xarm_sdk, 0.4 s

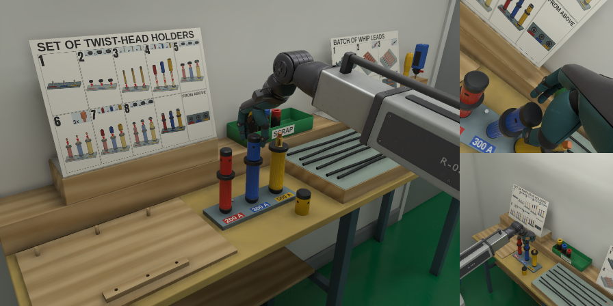R 734 -91 194, -1 0 -100, 99 -14 -1, 47, tips 10 14 122, 23 76 123, 6 76 123, -8 31 78, -18 32 70. Base. Camera 145 581 572, 64 -64 -43, -71 -71 1
arm.set_servo_cartesian([733.8, -91.2, 194.2, -179.6, 0.3, 82.1])
arm.set_gripper_position(427)
arm.move_thumb(9.6, 14.2, 122.0)
arm.move_index(23.5, 76.1, 123.0)
arm.move_middle(6.0, 75.9, 123.1)
arm.move_ring(-8.2, 31.0, 78.3)
arm.move_little(-18.3, 32.0, 70.3)
base.move(0.0, 0.0, 0.0)

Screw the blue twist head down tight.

arm.set_servo_cartesian([721.7, -83.3, 194.3, -179.8, 0.2, 82.0])
arm.set_gripper_position(373)
arm.move_thumb(15.6, 20.0, 122.0)
arm.move_index(23.5, 76.2, 123.0)
arm.move_middle(6.0, 75.7, 122.9)
arm.move_ring(-8.3, 31.0, 78.2)
arm.move_little(-17.6, 32.7, 69.7)
